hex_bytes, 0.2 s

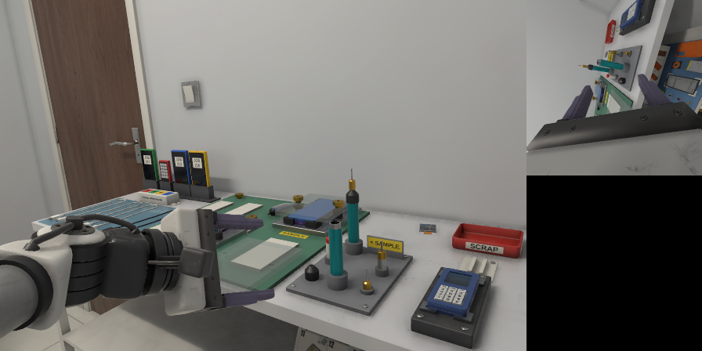R -24 206 453, 77 30 56, 9 83 -55, 81. Base. Camera 1169, -2 21 98, 100 8 0

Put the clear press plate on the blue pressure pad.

76278C8409647CB9A6432800800800
